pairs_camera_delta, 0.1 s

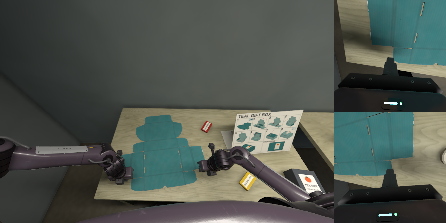R 191 328 730, -25 55 80, 97 7 25, 0. L -225 368 704, 0 66 75, 100 -6 5, 0. Base. Camera 861, 0 -64 -77

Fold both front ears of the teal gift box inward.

R: position x=+0 y=+23 z=+24 rotation rx=-2.6 ry=+3.3 rz=-5.4 grip=+1 | L: position x=-4 y=+25 z=+18 rotation rx=+0.1 ry=+0.2 rz=+0.1 grip=+1 | base forward=+0 left=+0 turn_left=+0.0
